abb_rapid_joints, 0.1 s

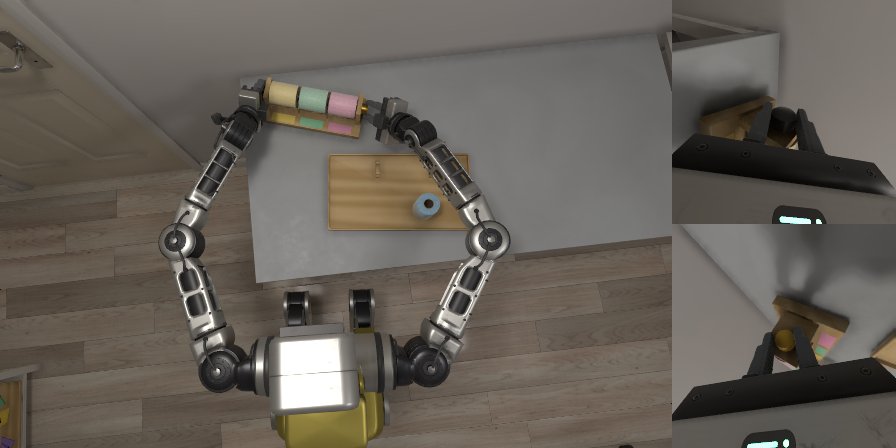R joints 99 34 -103 65 -66 34 111, 693 -137 871, 62 51 -60, -76 18 -63, 27. L joints 89 24 -89 54 62 -35 -58, 764 159 868, 84 -18 -51, 50 -11 86, 33. Torso joints 226. Base. Camera 210 -36 1905, 16 0 -99, -3 -100 -1
T_ROB_R: MoveAbsJ [98.6,33.6,-102.9,64.9,-66.3,33.7,111.0], vmax, fine, tool0;
T_ROB_R: g_MoveTo 27.3;
T_ROB_L: MoveAbsJ [89.3,23.9,-89.4,54.0,62.2,-35.0,-58.1], vmax, fine, tool0;
T_ROB_L: g_MoveTo 32.9;
Set_torso [225.6];
Set_base [0.0,0.0,0.0];

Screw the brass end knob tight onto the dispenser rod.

T_ROB_R: MoveAbsJ [97.3,27.9,-98.6,51.2,-57.2,49.1,106.9], vmax, fine, tool0;
T_ROB_R: g_MoveTo 19.3;
T_ROB_L: MoveAbsJ [83.4,28.1,-86.2,61.6,36.2,-26.1,-37.6], vmax, fine, tool0;
T_ROB_L: g_MoveTo 0.0;
